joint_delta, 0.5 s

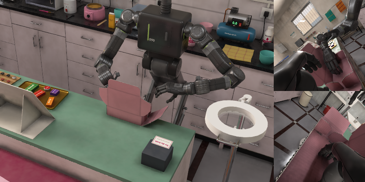R joints 38 15 -36 86 63 -84 -52, 450 -30 817, 0 1 -100, -1 100 1, 80, tips 15 0 125, 21 92 125, 4 98 125, -12 95 121, -28 95 107. L joints 35 55 -29 99 120 -65 -63, 436 192 973, 9 -50 -86, -15 85 -51, 52, tips 15 -14 125, 21 -80 126, 4 -81 125, -12 -81 122, -28 -83 109. Torso joints 306. Camera 1909 685 2005, -77 -34 -54, -43 90 5

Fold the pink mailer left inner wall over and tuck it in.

R496499496490496503494491t500505500i500500500m500495500r500500500l500500500 L504497498496498497501501t501500500i500501500m500500500r500500500
